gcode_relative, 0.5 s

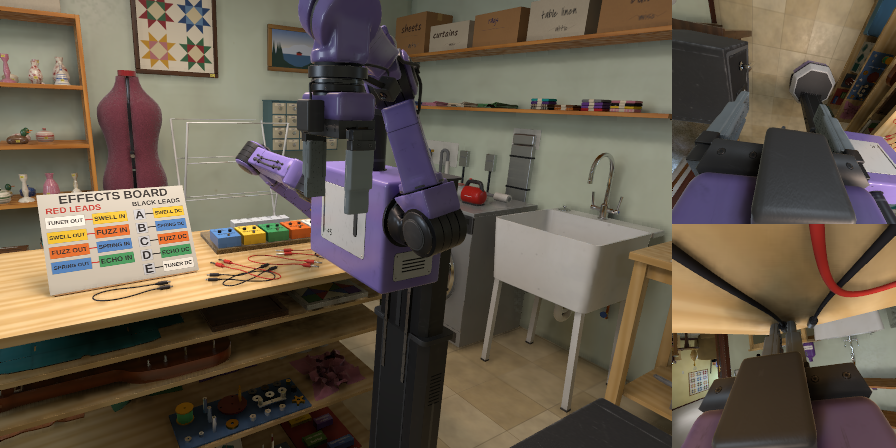R -235 -430 878, -66 34 -67, -46 -89 0, 11. L 384 395 1303, 0 0 -100, 0 -100 0, 94. Base. Camera 659 867 1413, -49 -83 -26, -86 50 3

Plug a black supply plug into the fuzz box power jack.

T1 G91 G1 X4.4 Y-1.7 Z24.3 A-0.3 B-0.3 C0.1 S0.1
